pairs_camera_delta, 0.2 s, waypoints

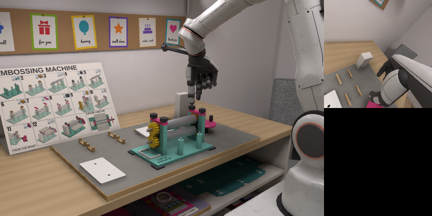R 137 -43 1191, -2 96 27, 41 -23 88, 38, tips 22 26 177, 22 107 178, 9 62 105, -14 57 94, -30 55 84. Base. Camera 415, 2 -96 -27

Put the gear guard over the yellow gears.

position x=-11 y=-28 z=+28 rotation rx=-0.1 ry=+8.4 rz=+1.9 grip=+5 thumb thumb_x=+0 thumb_y=-3 thumb_z=+0 index index_x=+0 index_y=+3 index_z=+0 middle middle_x=+0 middle_y=+0 middle_z=-1 ring ring_x=+0 ring_y=+0 ring_z=-1 little little_x=+0 little_y=+0 little_z=+0 | base forward=+0 left=-1 turn_left=-0.1
